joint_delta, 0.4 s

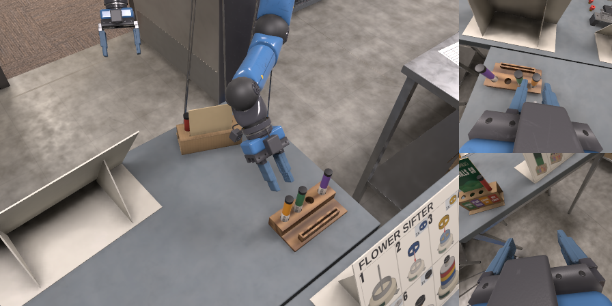R joints 17 -25 136 33 -79 -46, 395 -189 1042, 60 37 -70, 53 -85 0, 88. L joints 6 27 79 -36 -78 52, 667 409 1050, 35 61 -71, 86 -50 0, 33. Torso joints 804. Base. Camera 1242 495 1853, -59 -22 -78, -38 92 2

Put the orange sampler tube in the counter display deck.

R499500500499500501500 L503507481499511507501 B500500500
